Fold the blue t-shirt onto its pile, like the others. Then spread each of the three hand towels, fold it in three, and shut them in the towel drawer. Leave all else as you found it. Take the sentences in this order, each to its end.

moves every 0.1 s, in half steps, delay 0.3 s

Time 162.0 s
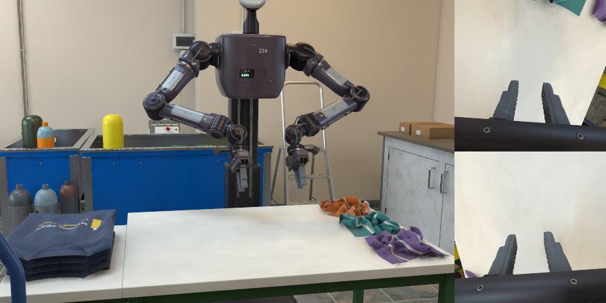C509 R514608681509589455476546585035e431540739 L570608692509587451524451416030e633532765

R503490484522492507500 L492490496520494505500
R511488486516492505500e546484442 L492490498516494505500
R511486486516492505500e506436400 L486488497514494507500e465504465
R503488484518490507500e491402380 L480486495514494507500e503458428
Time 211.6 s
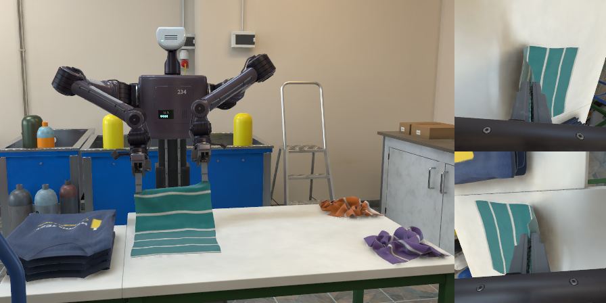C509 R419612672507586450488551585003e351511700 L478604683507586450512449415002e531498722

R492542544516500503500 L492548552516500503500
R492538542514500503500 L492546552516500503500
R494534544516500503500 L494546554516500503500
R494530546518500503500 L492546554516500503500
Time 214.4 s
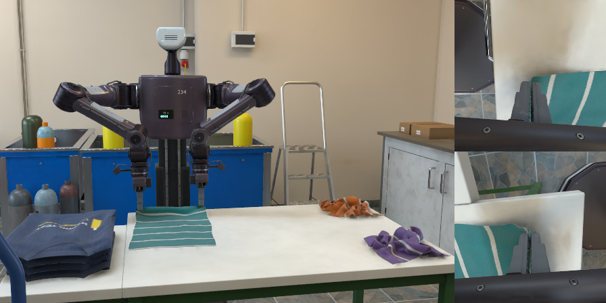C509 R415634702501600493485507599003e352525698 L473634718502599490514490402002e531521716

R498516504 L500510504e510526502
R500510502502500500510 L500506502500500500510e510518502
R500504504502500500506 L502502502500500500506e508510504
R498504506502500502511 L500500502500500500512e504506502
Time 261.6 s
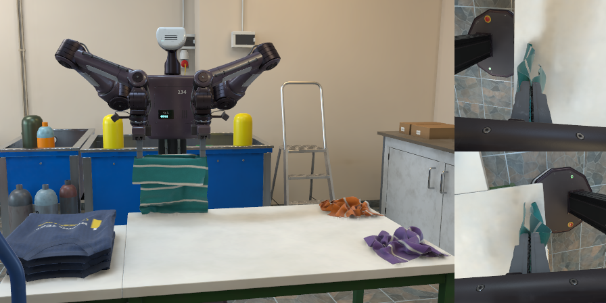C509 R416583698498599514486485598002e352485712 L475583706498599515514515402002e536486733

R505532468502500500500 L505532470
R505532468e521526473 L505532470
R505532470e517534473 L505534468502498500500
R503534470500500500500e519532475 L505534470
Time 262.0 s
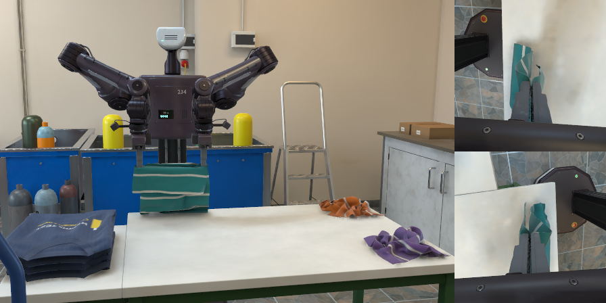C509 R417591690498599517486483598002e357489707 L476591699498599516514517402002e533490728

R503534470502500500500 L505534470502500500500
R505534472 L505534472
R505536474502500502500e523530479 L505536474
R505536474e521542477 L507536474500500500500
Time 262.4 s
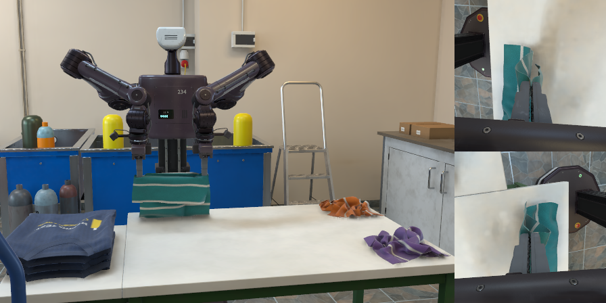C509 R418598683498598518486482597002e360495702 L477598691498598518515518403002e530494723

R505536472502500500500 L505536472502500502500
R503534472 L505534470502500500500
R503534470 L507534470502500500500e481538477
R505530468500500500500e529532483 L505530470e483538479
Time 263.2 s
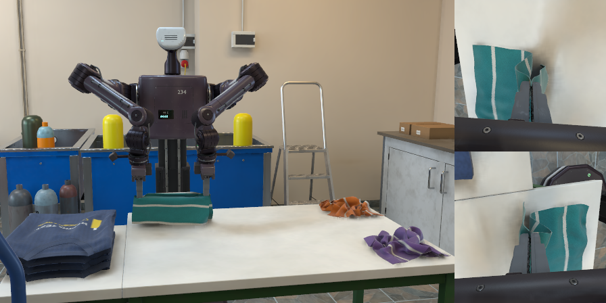C509 R420614669497598521486479597002e369509694 L479614677497598521514521403002e523507715

R505526462498500500500 L507524464498500498500e473532485
R505526462496500500500e532534491 L505526464496500498500e473542485
R505528464494500500500e526538493 L507530464494500498500
R505530464492500500500e526534493 L507530464492500500500
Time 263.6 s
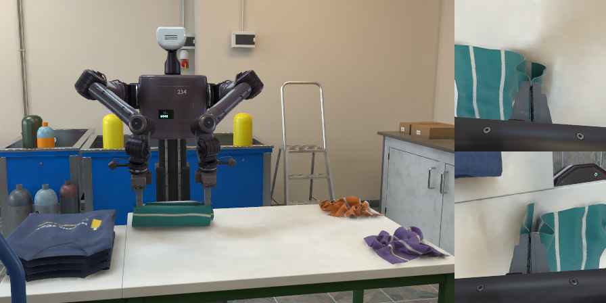C509 R422620660497598520486479597002e376514692 L481620668497598520514520403002e518514711

R505530464492500500500e530534495 L505530464492500500500e474538489
R507528464492500500500e536538495 L507530464494500498500e468544489
R505530466e538546497 L507532468496500498500e458546490
R505528466 L507526464e448548490
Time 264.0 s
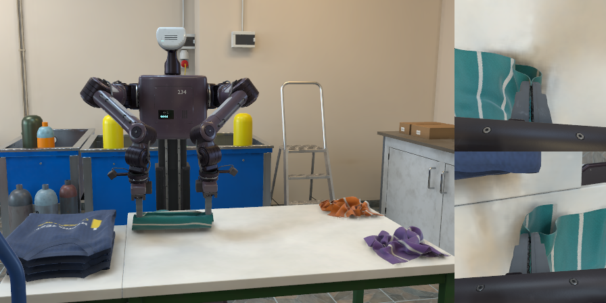C509 R423627651498599516486484598002e381521691 L482626659497599515514516402002e513522709

R505530466 L507530466e436556494
R503528468 L507530470e426560497
R503518476e556546510 L505520478
R503510486e544540512 L502508488
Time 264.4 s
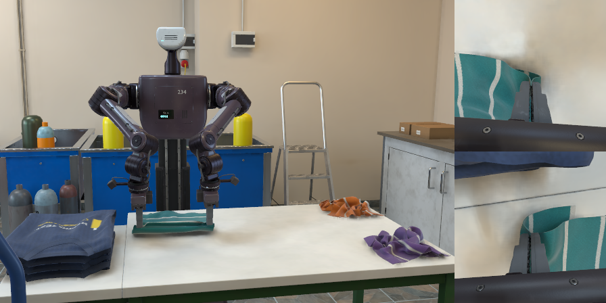C509 R424634643498599514486485598002e390529691 L483634651498599514515515402002e504532708

R500504498e530522507 L502500498
Re516510507
L500498508
hold
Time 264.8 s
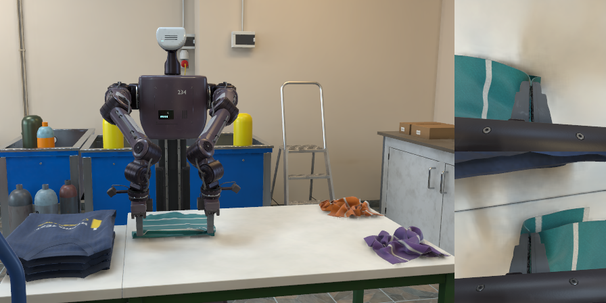C509 R425637638498599514486486598002e397536692 L484637646498599514515514402002e495538708

hold
hold
R498498508 L502498510
L503496514
R498496508
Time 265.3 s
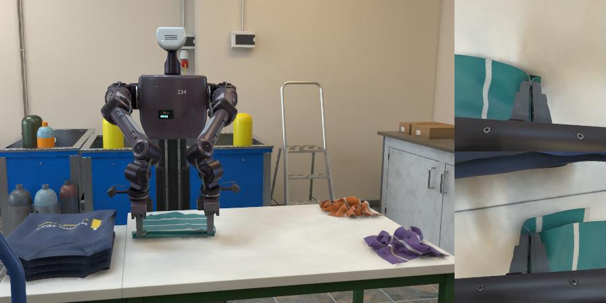C509 R425637638498599514486486598002e397536692 L484637646498599514515514402002e494538708

hold
hold
R496498506
hold
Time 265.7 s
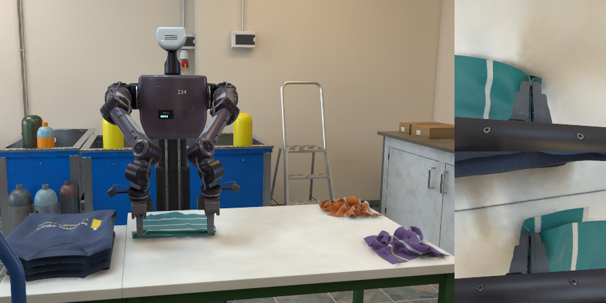C509 R425637639498599514486486598002e397535692 L484637647498599514515514402002e496537708

R498498506500500500510 L502498508500500500510
R498498506498500500505 L502498508498500500505
R498498506498500500510 L502498508498500500510
R498496504496500500500 L502496506496500500500
R500498504496500500518 L500498506496500500515
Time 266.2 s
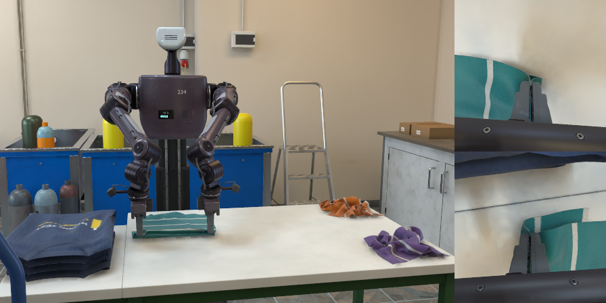C509 R425637639498599514485486598002e396535692 L484637647498599514514514402002e497537708

R500498504496500500500 L502498506496500500500
R500496504496500500512 L500496506496500500523
R498492504494500498500 L502490506494500498500
R500486506494500498507 L502484506494500498508
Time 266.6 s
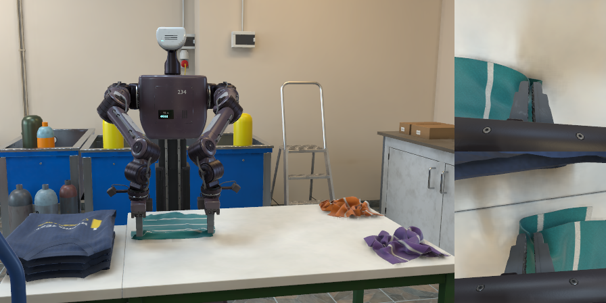C509 R425637638498599511486489598020e393534691 L484637647498599511514511402007e500536708

R498472510492500500500 L502472510492500500500
R499464516492500500503 L499466518492500500500
R499472538492500498500 L501472538492500500500
R498486558494500498500 L498486558494500500504
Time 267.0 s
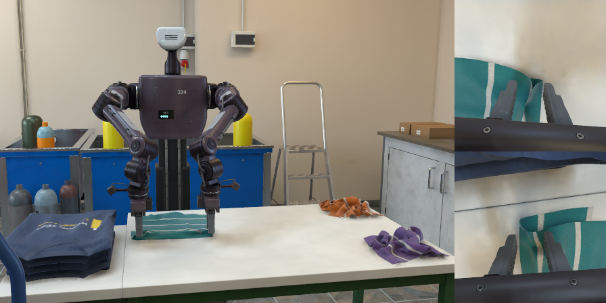C509 R425635638499600507485493599036e387530690 L484635647499600507515507401036e508531708

R498492566496500500500 L496494566496500500500
R498496568498500500500 L494496568496500500500
R496502568498500500500 L496502566
R498506568 L496506564
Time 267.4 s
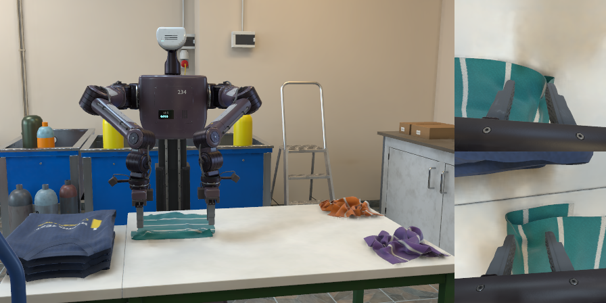C509 R425630647500600501485499599039e374526691 L484630656500600501515501401040e522526712

R498514566 L496514562
R496520562 L496518558
R496516546 L496516544e510506502
R497510530 L497510526e500500498
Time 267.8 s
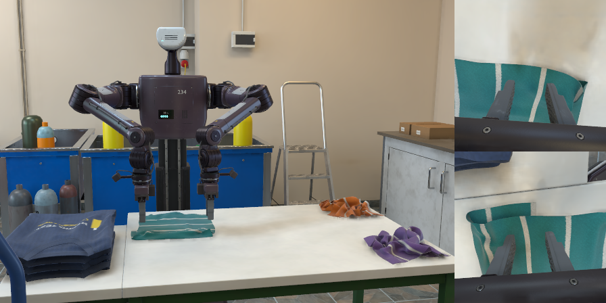C509 R424631662500600500485500599039e366526693 L483631670500600499515499401040e531526716

L498504512e498504498
R500502506 Le498506498
hold
hold
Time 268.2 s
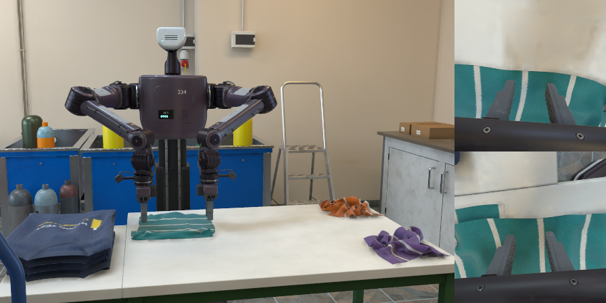C509 R423634670500600500485500599039e364528693 L482634678500600500515500401040e533527717

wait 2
R500498500 L500500500
R500498498 L500500496
R500498498
hold
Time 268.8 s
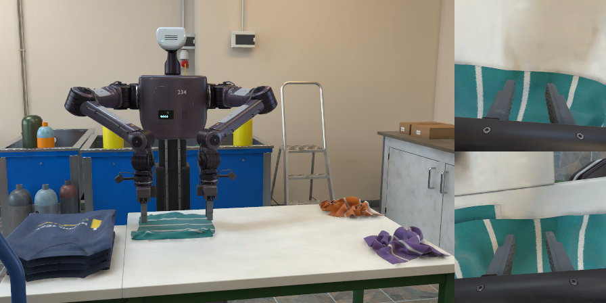C509 R424634671500600500485500599039e364528693 L482634678500600500515500401040e533527717

L498498502
hold
R500500502 L500500500
R500506500 L500506496
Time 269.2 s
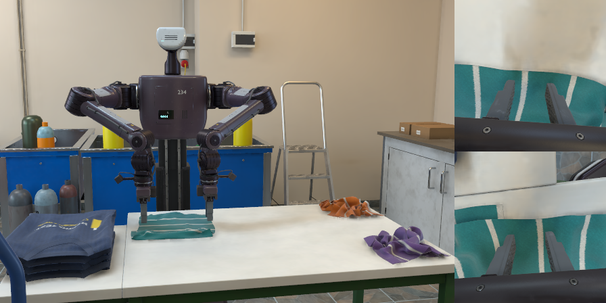C509 R424634670500600500485500599039e364528693 L482634677500600500515500401040e533527717

R500514498498500500500 L498514492498500500500
R498516498 L498514494
R498514500 L500512498
R500514502e510502498 L500514502
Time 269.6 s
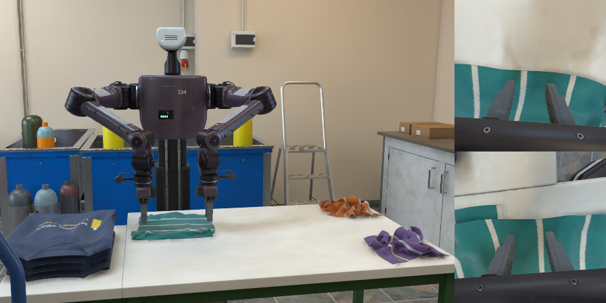C509 R424635670500600500485500599039e364529693 L482635676500600500515500401040e532528716

R500516502 L500518502
R502514502 L500514502
R500510504 L500510504
R500506504500500500496 L500506504500500500494
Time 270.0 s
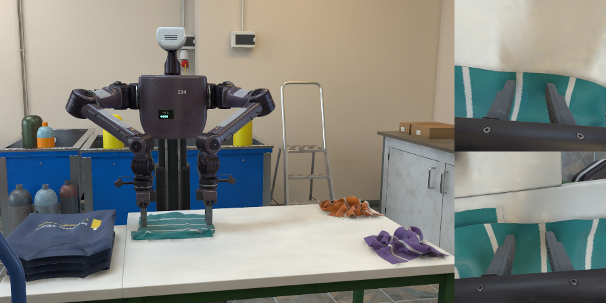C509 R423639669500600499485501599039e365530693 L482639675500600499515499401040e531530716

L500506502
R500506502
hold
hold
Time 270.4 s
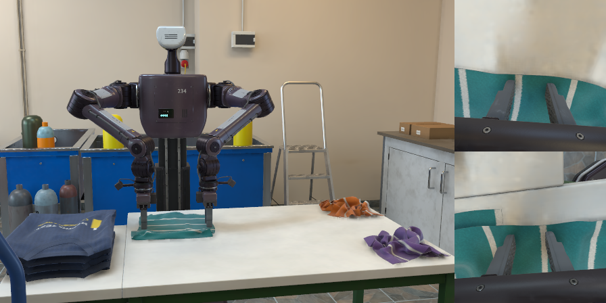C509 R424640669500600499486501599039e366530693 L482640675500600499515499401040e530530716

hold
R498506502500500498494 L502506502500500500495
R500506500 L502506500
R500506498500500500495 L502506498500500500495
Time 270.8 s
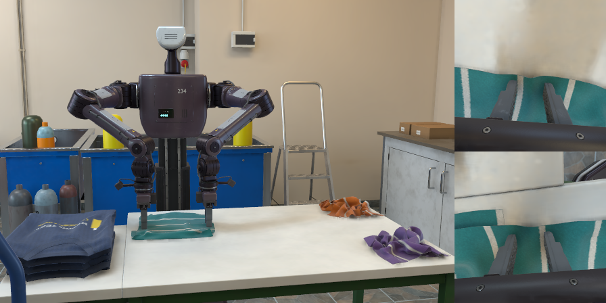C509 R424640669500600499485501599035e366530693 L482640675500600499515499401034e530530715

R500506496 L502506496
R498506496500500500495 L502506496500500500495
R498506494 L502506496
R500506496498500500495 L502506496500500498495
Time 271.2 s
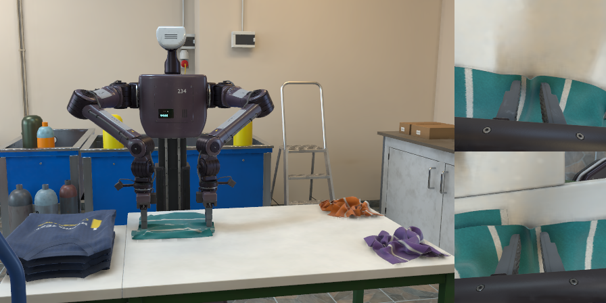C509 R424640669500600499485501599024e366531693 L482640675500600499515499401024e530531715

R500506496 L502506496
R500506496500500500495 L502506496500500500496
R500506494 L502506496
R500506496498500500497 L502506496500500500497
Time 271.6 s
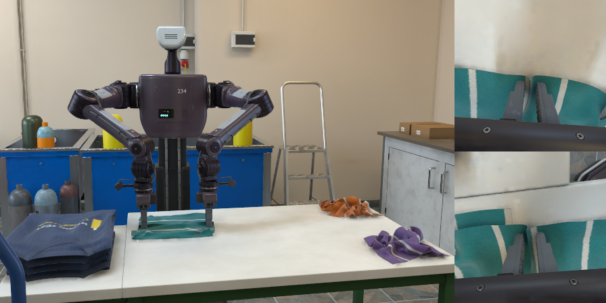C509 R424640667500600498485502599015e367531693 L482640674500600498514498401014e529531715

R500506494 L502506496
L502506498498500500495
R498506496500500498495 L502506498
hold
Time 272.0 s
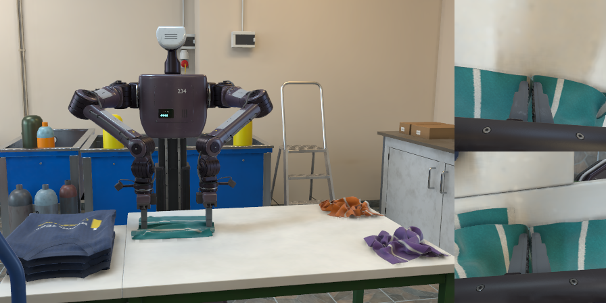C509 R424640666500600498485502599003e367531693 L482640672500600498514498401005e529531715

R498506500498500500500 L502506500
hold
hold
R500504500
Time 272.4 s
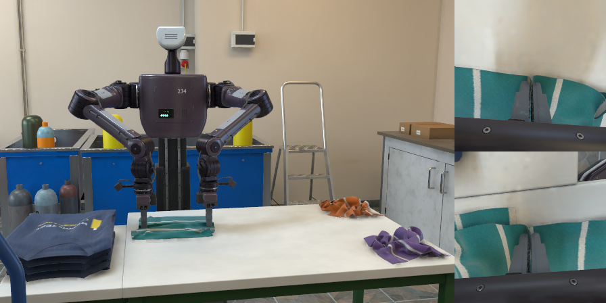C509 R424640665501600498485502599003e367531693 L482640672500600497514497401002e529531715

R500500498 L502500500
R500494496502500500500 L502494498502500500500
R500484494 L502484496504500500500
R500474494502500500500 L502476496
R500476498 L502478498502498500500
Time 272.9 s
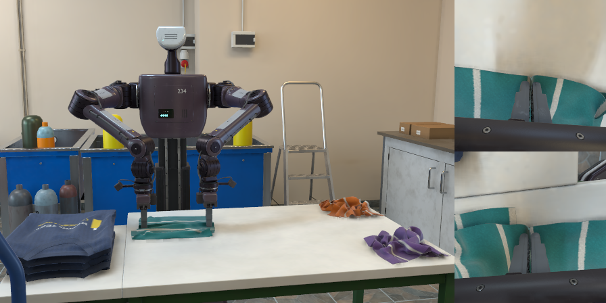C509 R424640665500600498485502599003e367531693 L482640672500600498514498401002e529531715

R500486500502500500500 L500484500
R500494500
hold
hold
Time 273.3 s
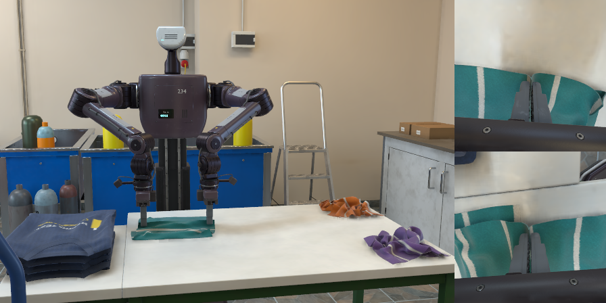C509 R424636664500600499485501599003e367528693 L483636670500600500515500401002e529528715

hold
R498486502 L500488500
R498474500 L500476498
R498462494 L498464496
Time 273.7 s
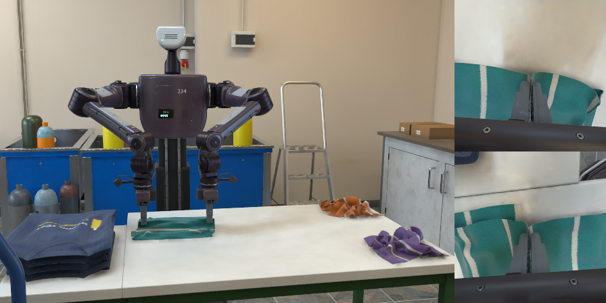C509 R424636663500600500485500599003e367528693 L483636670500600500515500401002e529528715

R496456490 L498458494
R497452486 L498454490
R499454484498500500500 L499454486e488472496
R499456478496500500500e506474500 L499456480496502500500e486474495
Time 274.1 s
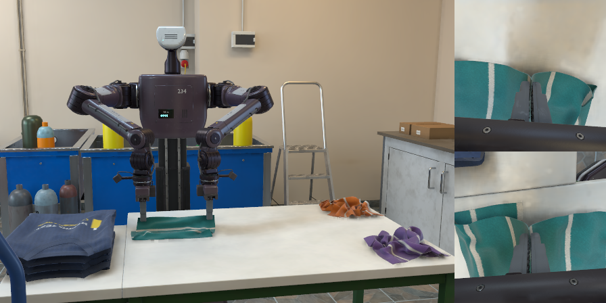C509 R424630662500600500485500599003e365525693 L482630669500600500515500401002e530525715

R499458474496500500500 L499458476494502498500
R501458472494500500500 L499460474494500498500
R501462470494500500500 L499460470494500500500
R499464466494500500500 L501464468494500500500
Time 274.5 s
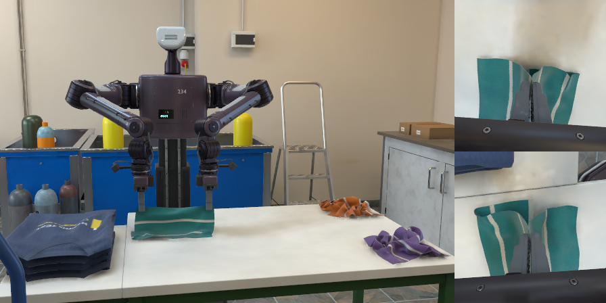C509 R423620657501600498485502599003e365519693 L482620665500600498514498401002e529519715

R499466464492500500500 L501466466494500500500
R501470460492500498500 L499470464492500498500
R502474458492500498500 L499474462490500498500
R502478456490500500500 L502478458490500498500
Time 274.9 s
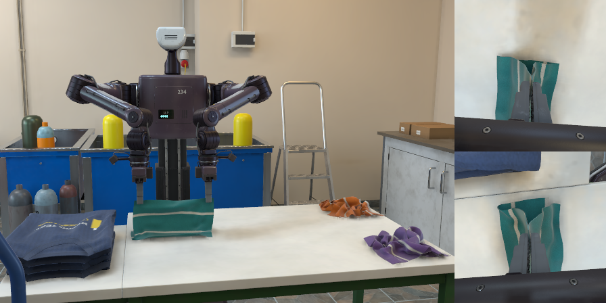C509 R423612650501600494485506599003e366515694 L482612657501600494514494401002e527516714

R502482456486500499500 L504484458488500500500
R501490466488500498500 L501490468490500500500
R503494480494500498500 L501494482492500500500
R500496492
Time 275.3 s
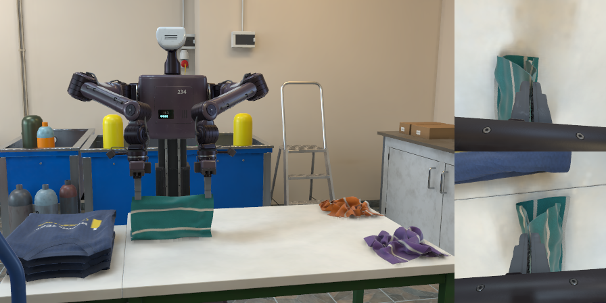C509 R424607640502599487485513598003e368514693 L482607648502599487514487402002e523514713

R500498500498500500500 L502498500
hold
hold
hold
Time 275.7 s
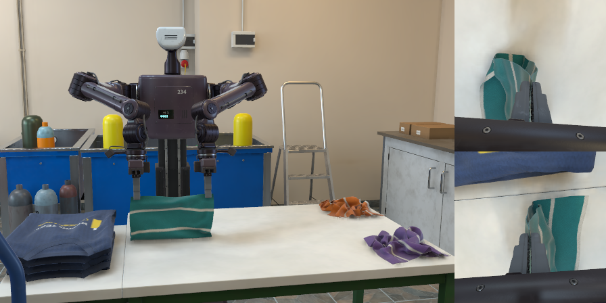C509 R424606635503599483485517597003e368514693 L482606644502598483514482403002e523514713

hold
hold
hold
hold
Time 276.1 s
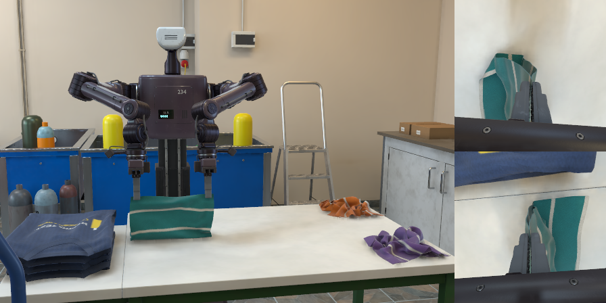C509 R424606635503598483485518597003e368514693 L482606644502598483514482403002e523514713

hold
hold
hold
hold
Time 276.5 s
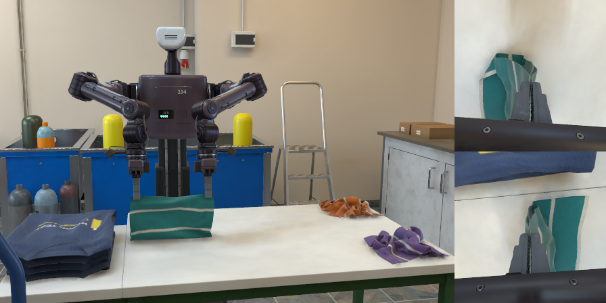C509 R424606636503598483485518597003e368514693 L482606644502598483514482403002e523514713

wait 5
R500488502 L500488502
R500478502 L500478502
R500468502e512482500 L502466502
R500464502 L502462502
R500470500 L502468502e490482500
R500482502 L500480502
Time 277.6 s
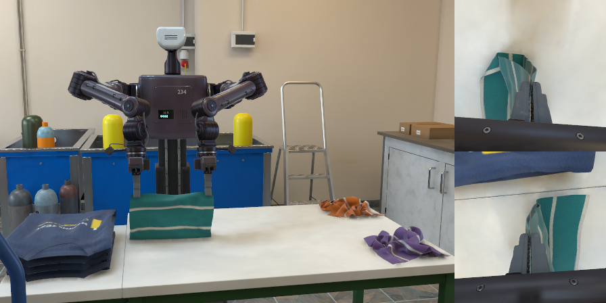C509 R424602635503598483485518597003e368512694 L482602644502598483514482403002e523512714

R500490500 L500490502
hold
R500498502
hold
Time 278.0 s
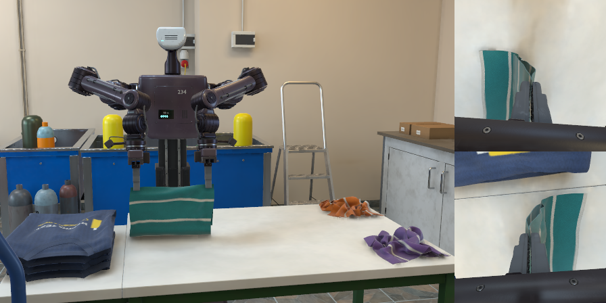C509 R424598635503598483485518597003e368509694 L482597644502598483514482403002e523509714

hold
L500498502
L500498502
hold
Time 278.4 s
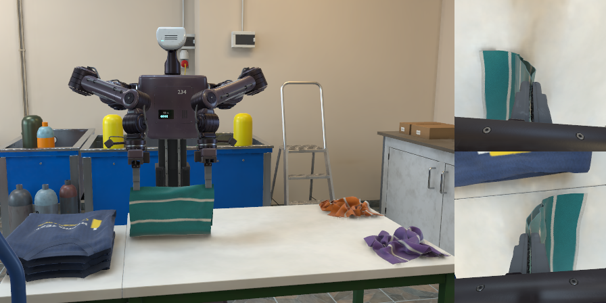C509 R424597635503598483485518597003e368509694 L483597644502598483514482403002e523509714

hold
L500500502
R498506498 L498506498
R496514492 L496512492
R494524488 L496524490
R494530490 L494532490
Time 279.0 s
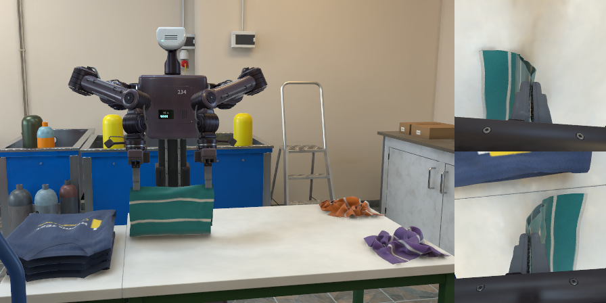C509 R424598635503598483485518597003e368510694 L482598643502598483514482403002e522510714

R496534502498500500500 L496534498496500500500
R498534512494500500500 L500534508494498498500
R497530520490500498500 L499530518492500498500
R495526526488500498500 L497526524490500500500
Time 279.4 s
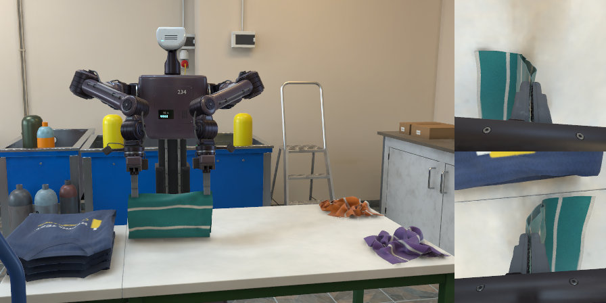C509 R423605632503598483485518597003e369513693 L481605641502598482514482403002e520514712

R495522530488500498500 L497522526488500500500
R497520532488500498500 L497520528488500498500
R497518532488500500500 L497520530488500498500
R495520532488500500500 L497520530488500498500
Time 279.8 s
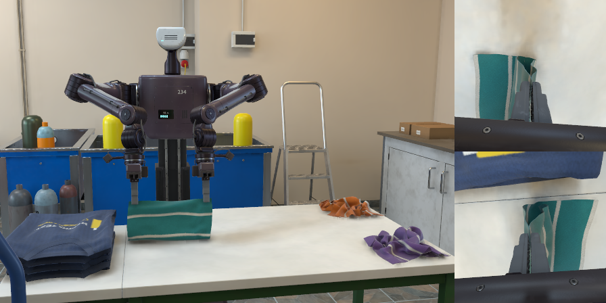C509 R422611637504597475486526596003e362516695 L481611645504597475514475404002e525516714

R495522530488500498500 L497522528486500499500
R497522530488500498500e486508505 L495522528486500499500e510510502
R497524528486500497500 L497522528486500497500e506506502
R497524528486500497500 L497522526486500497500
